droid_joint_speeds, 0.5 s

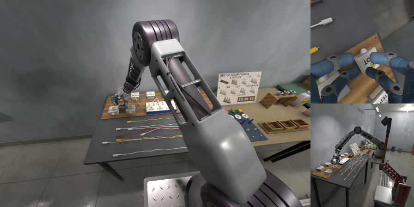R joints -24 56 84 53 44 -85, 793 403 139, -8 57 -82, 40 77 50, 22, tips 18 -19 131, 18 19 130, -18 13 146, -18 -13 146. Torso joints 517. Base. Head -6 45. Camera 231 182 692, 71 -7 -70, -10 -100 0

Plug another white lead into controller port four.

[0.04, 0.00, 0.28, 0.51, 0.13, 0.06, 0.82, 0.000, 0.000, 0.000, 0.000, 0.000, 0.000, 0.000, 0.000, 0.000, 0.000, 0.000, 0.000, 0.000, 0.000, 0.000, 0.000, 0.00, 0.00]
